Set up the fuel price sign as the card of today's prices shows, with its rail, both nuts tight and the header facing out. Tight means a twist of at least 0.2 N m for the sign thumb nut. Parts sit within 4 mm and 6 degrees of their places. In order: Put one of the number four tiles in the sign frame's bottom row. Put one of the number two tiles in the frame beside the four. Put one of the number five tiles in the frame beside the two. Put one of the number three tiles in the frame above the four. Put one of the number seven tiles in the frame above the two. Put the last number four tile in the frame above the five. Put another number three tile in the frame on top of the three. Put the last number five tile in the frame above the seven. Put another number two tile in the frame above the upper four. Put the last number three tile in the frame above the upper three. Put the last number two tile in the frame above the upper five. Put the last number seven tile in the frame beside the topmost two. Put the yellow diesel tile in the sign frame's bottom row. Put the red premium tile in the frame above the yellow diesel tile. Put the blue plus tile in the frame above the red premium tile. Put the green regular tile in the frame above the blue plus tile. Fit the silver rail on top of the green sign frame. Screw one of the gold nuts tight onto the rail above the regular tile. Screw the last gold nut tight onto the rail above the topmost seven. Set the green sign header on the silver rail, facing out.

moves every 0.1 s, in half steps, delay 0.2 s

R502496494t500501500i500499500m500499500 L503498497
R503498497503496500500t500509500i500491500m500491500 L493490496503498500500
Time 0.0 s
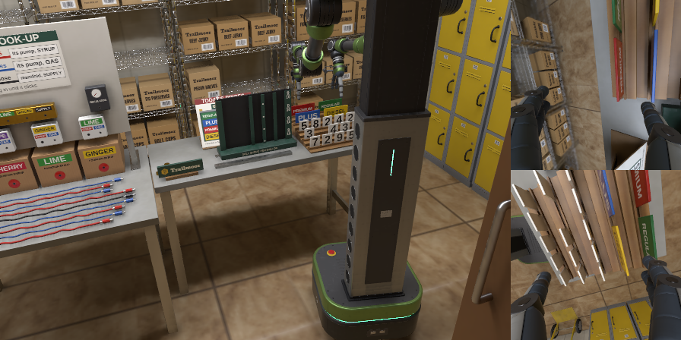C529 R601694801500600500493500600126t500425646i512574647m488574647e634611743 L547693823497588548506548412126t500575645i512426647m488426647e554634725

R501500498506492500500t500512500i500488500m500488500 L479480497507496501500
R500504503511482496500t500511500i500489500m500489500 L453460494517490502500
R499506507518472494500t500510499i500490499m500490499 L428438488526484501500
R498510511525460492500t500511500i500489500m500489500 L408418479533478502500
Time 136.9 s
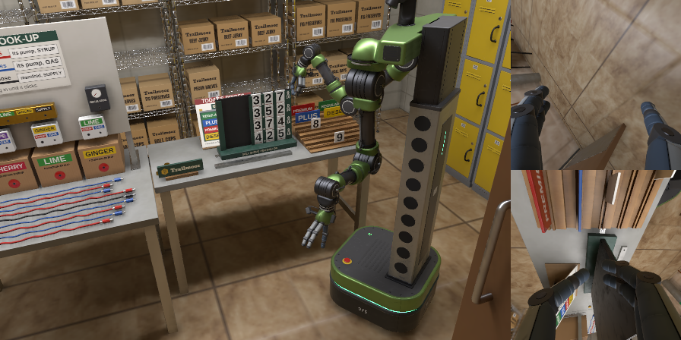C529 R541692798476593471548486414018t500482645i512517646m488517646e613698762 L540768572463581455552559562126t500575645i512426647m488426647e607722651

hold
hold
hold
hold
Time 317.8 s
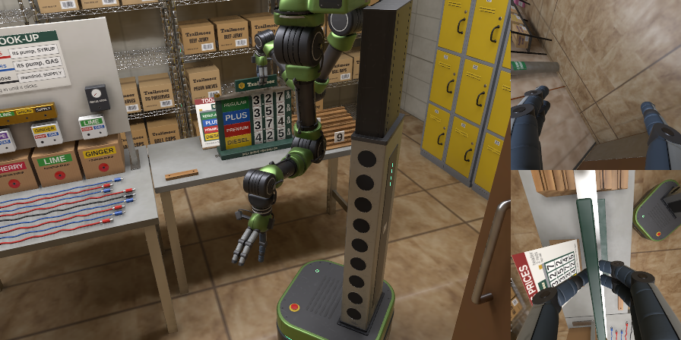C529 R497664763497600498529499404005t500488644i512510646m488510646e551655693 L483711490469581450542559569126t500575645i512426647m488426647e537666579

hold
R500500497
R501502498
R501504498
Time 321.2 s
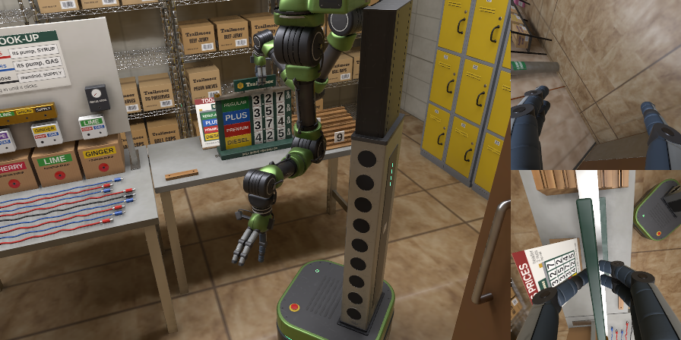C529 R496664763497600498529499404005t500488644i512510646m488510646e551655694 L483711490469581450542559569126t500575645i512426647m488426647e537666579

R504496501
R503498500
R503500500
R501502498
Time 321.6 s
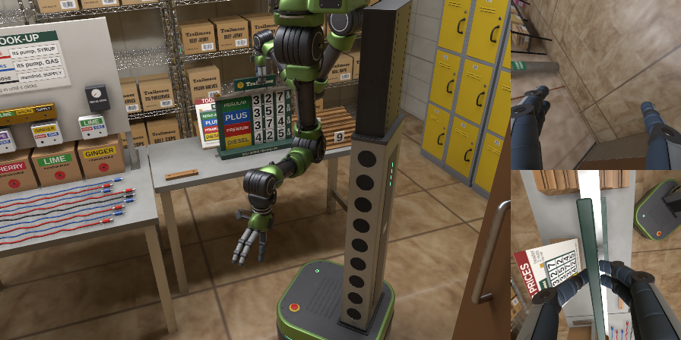C529 R496663764497600498529499404005t500488644i512510646m488510646e551655694 L483711490469581450542559569126t500575645i512426647m488426647e537666579

R501502498
R501504498
hold
R501502496
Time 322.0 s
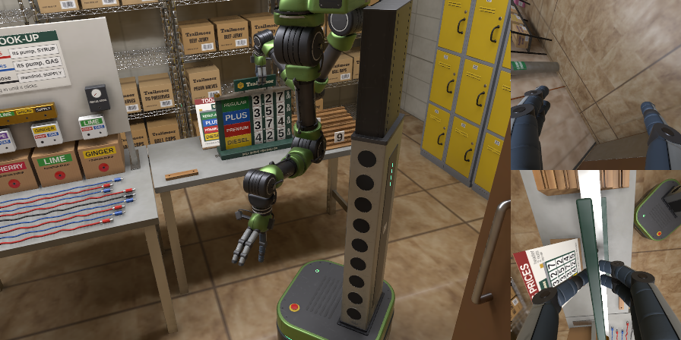C529 R496664764497600498529499404005t500488644i512510646m488510646e551655694 L483711490469581450542559569126t500575645i512426647m488426647e537666579

R500500497
R501498498
R502498501
R504498501
R504496501
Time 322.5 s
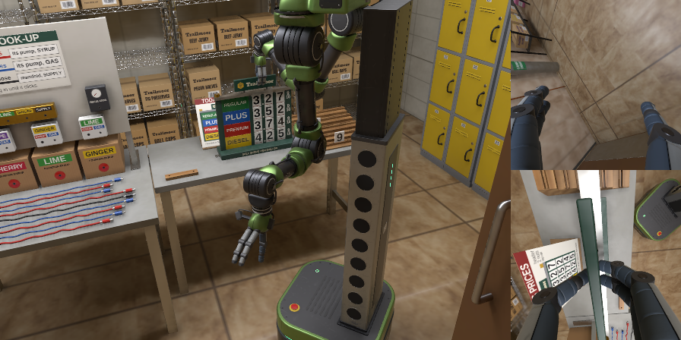C529 R496664764497600498529499404005t500488644i512510646m488510646e551655694 L483711490469581450542559569126t500575645i512426647m488426647e537666579

R506496500
R506494500
R507494501
hold
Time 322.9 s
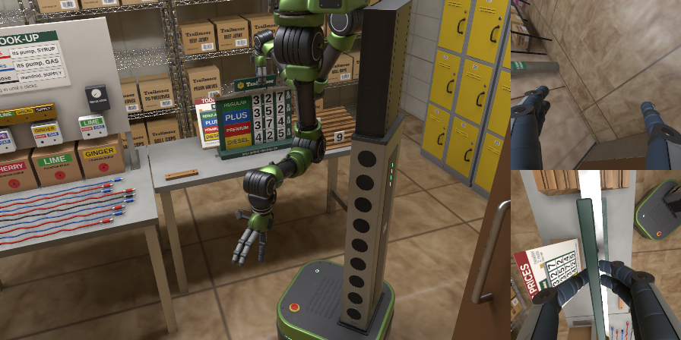C529 R496664764497600498529499404005t500488644i512510646m488510646e551655694 L483711490469581450542559569126t500575645i512426647m488426647e537666579

R506498500
hold
R501500498
hold
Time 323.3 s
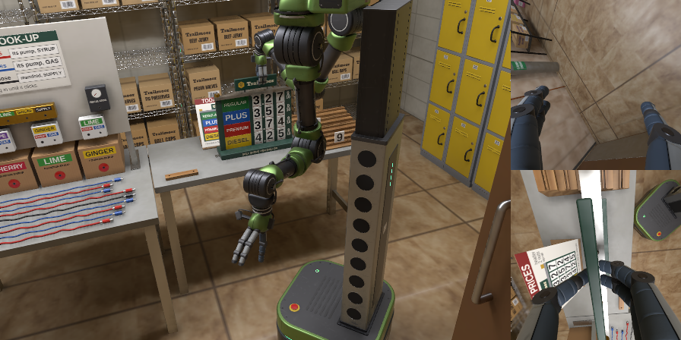C529 R497663765497600498529499404005t500488644i512510646m488510646e551655694 L483711490469581450542559569126t500575645i512426647m488426647e537666579

hold
R501498498
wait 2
R505486488
R507478480
R510476464
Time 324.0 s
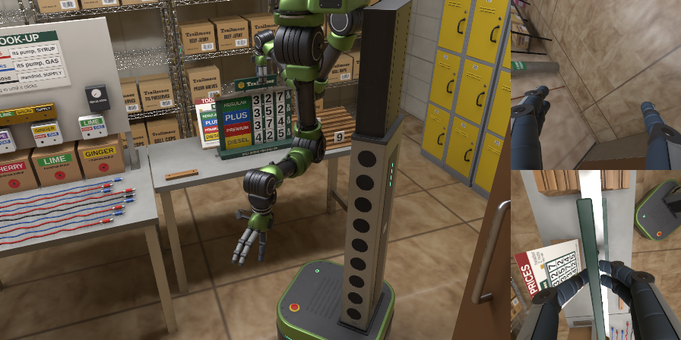C529 R497664765497600498529499404005t500488644i512510646m488510646e551655694 L483711490469581450542559569126t500575645i512426647m488426647e537666579

R512482455
R510490461
hold
hold
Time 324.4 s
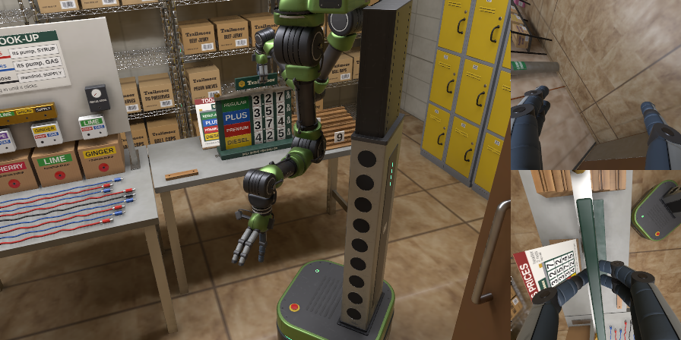C529 R498661761497600498529499404005t500488644i512510646m488510646e551656692 L483711490469581450542559569126t500575645i512426647m488426647e536666579

hold
hold
hold
R501496498
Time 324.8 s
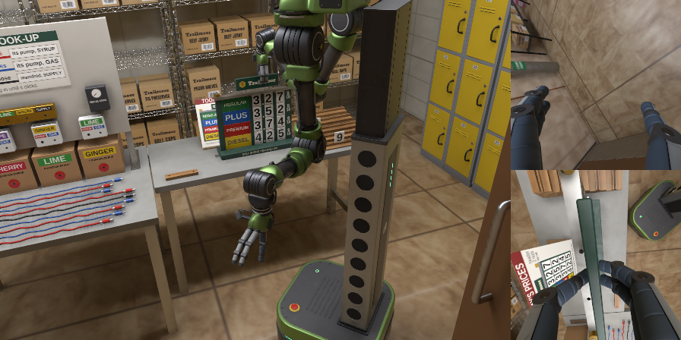C529 R498660758497600498529499404005t500488644i512510646m488510646e552657691 L483711490469581450542559569126t500575645i512426647m488426647e537666579

R499496502
R495498506
R491500508
R489500509498502499500
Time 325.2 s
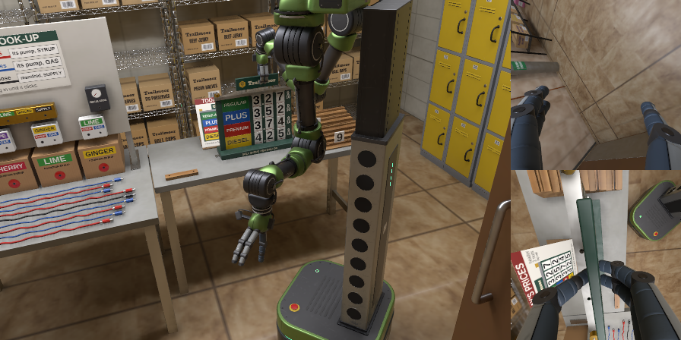C529 R498660758497600498529499404005t500488644i512510646m488510646e552656691 L483711490469581450542559569126t500575645i512426647m488426647e537666579

R489498509
R492498509
R492500509
R491500508
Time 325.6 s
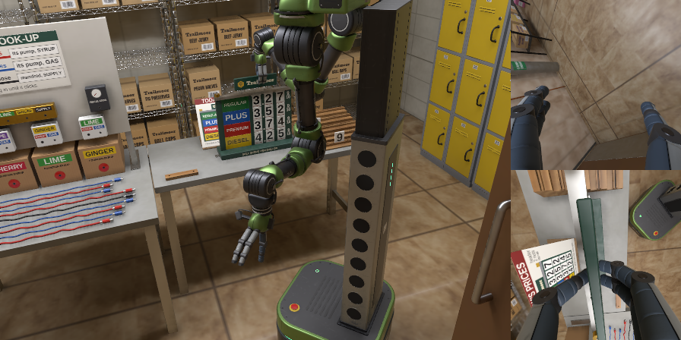C529 R496661760498600497528498404005t500488644i512510646m488510646e550655693 L483711490469581450542559569126t500575645i512426647m488426647e537666579

R491502508
R491502508
R492504506
R492506506
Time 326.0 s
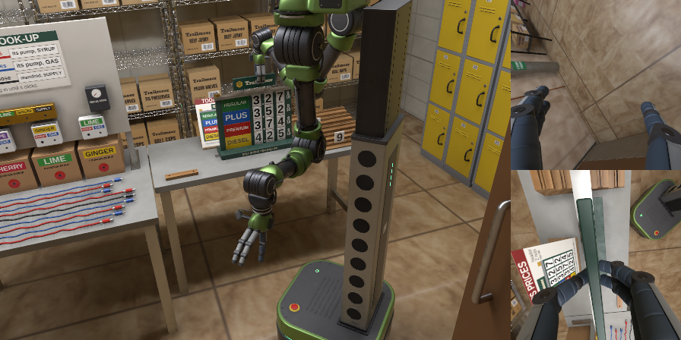C529 R494661761498600497528498404005t500488644i512510646m488510646e549654694 L483711490469581450542559569126t500575645i512426647m488426647e536666579

R496508505
R497506503
R500508500
R501510498
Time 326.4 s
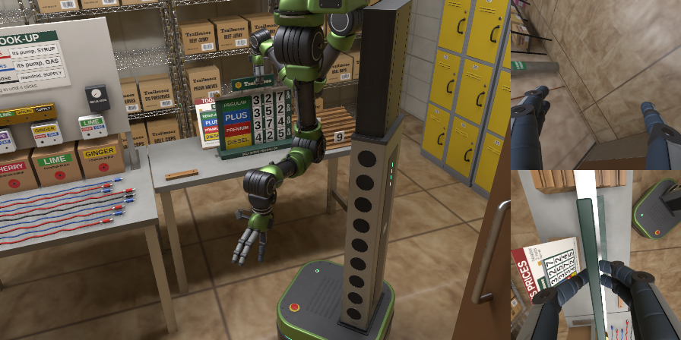C529 R493663762498600497528498404005t500488644i512510646m488510646e549654694 L483711490469581450542559569126t500575645i512426647m488426647e537666579

R501512498
R501514498
R501514498
R503512497
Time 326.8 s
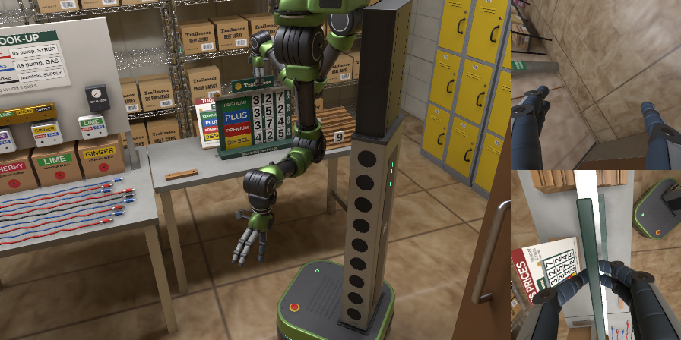C529 R493664763498600497528498404005t500488644i512510646m488510646e549654694 L483711490469581450542559569126t500575645i512426647m488426647e536666579

hold
hold
hold
R501494498t500523488i500481490m500482491
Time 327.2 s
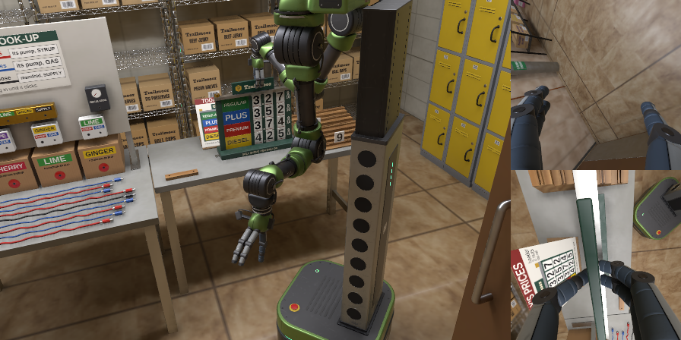C529 R493667762498600497528498404005t500488644i512510646m488510646e550655693 L483711490469581450542559569126t500575645i512426647m488426647e537666579

Rt500510496i500492497m500492497
R501492498t500499500i500501500m500501500
R501492498t500498500i500502500m500502500
R503492500t500497500i500503500m500502500
R503490500t500497500i500503500m500503500
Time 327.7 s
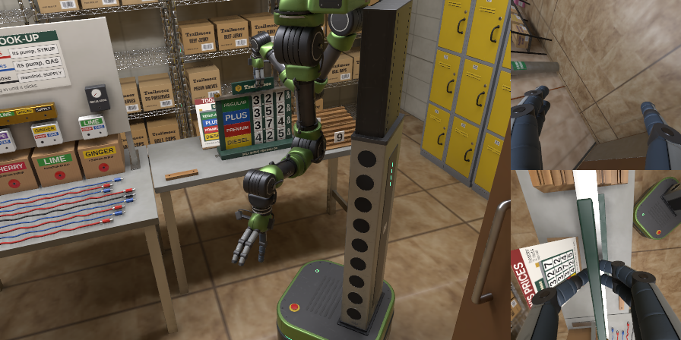C529 R493666762498600498528498404009t500486645i512512646m488512646e550655693 L483711490469581450542559569126t500575645i512426647m488426647e537666579

R503480500t500489500i500511500m500511500
R503464497t500495500i500505500m500505500
R503442490t500489500i500512500m500511500
R508426475t500484500i500517500m500516500
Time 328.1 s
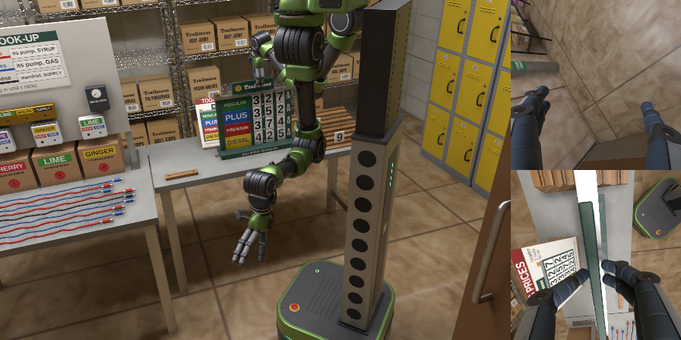C529 R493664763498600498528498404022t500479645i512518646m488518646e549654693 L483711490469581450542559569126t500575645i512426647m488426647e537666579

R516430445t500477500i500524500m500524500
R525444413t500479500i500522500m500522500
R532462393498500499500m500515500
R532468393
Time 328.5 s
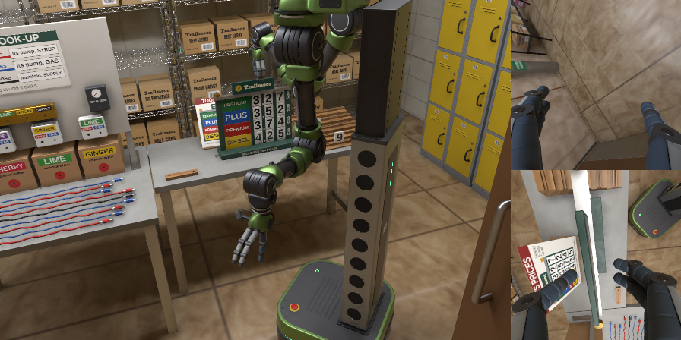C529 R494654758497600498528499404059t500460645i512537647m488537647e547653695 L483711490469581450542559569126t500575645i512426647m488426647e537666579

R527476410
R520482433
R513492461
hold
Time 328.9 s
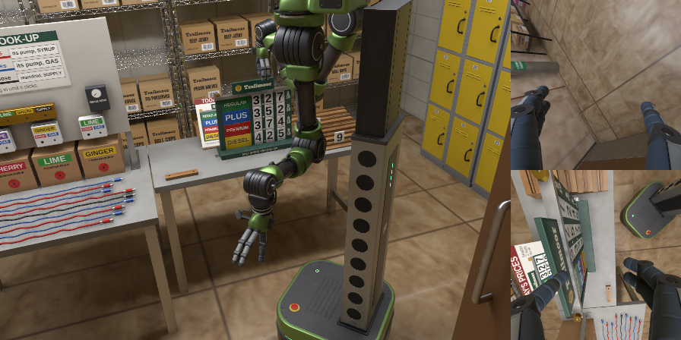C529 R499649742498600498528499404079t500451645i512548646m488547647e549656688 L483711489469581450542559569126t500575645i512426647m488426647e536666579

hold
R504498498
hold
hold
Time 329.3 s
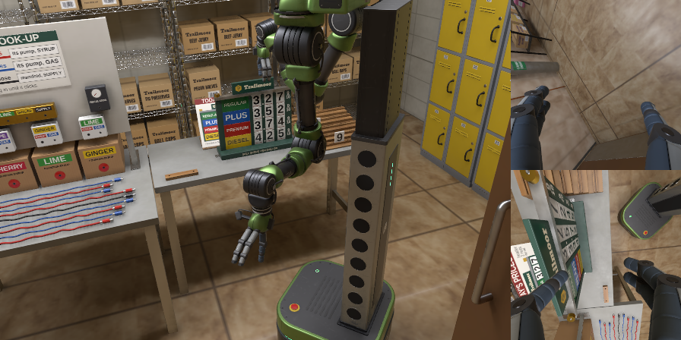C529 R500648738498600497528498404079t500451645i512548646m488547647e549657686 L483711490469581450542559569126t500575645i512426647m488426647e537666579

hold
hold
hold
hold
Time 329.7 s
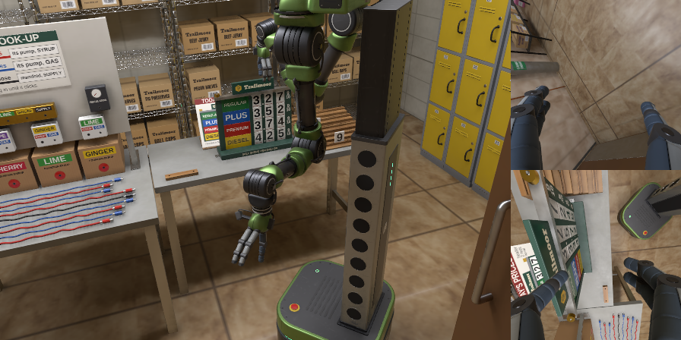C529 R500648738498600497528498404079t500451645i512548646m488547647e549657687 L483711489469581450542559569126t500575645i512426647m488426647e537666579

hold
hold
hold
hold
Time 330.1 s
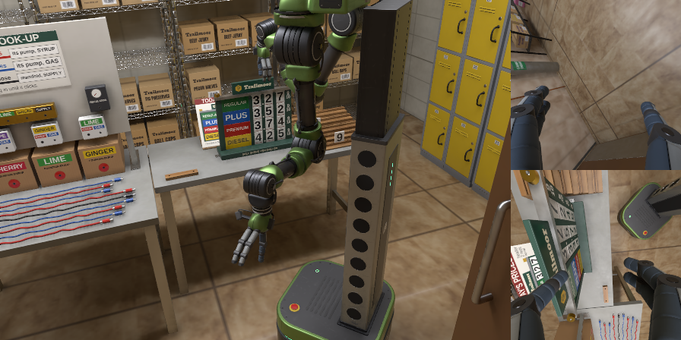C529 R500648738498600497528498404079t500451645i512548646m488547647e549657687 L483711490469581450542559569126t500575645i512426647m488426647e537666579

done
